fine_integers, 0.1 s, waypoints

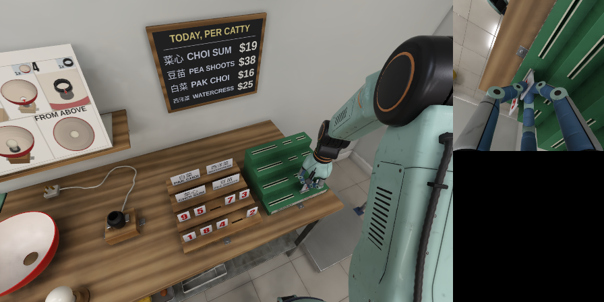R 403 -186 888, -1 0 -100, 98 21 -1, 0, tips 0 -10 147, 6 4 146, -6 4 146. Base. Head -10 48. Camera 49 196 1535, 66 -12 -74, -18 -98 0
40312,-18552,88834,-19732,-24360,93,24,0,-1001,14699,594,417,14576,-575,415,14597,0,0,0,-1809,8401

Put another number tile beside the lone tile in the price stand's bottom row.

40517,-18676,87615,-19566,-24175,82,641,0,799,13599,-707,-1183,13377,724,-986,13497,39,-53,0,-1809,8424
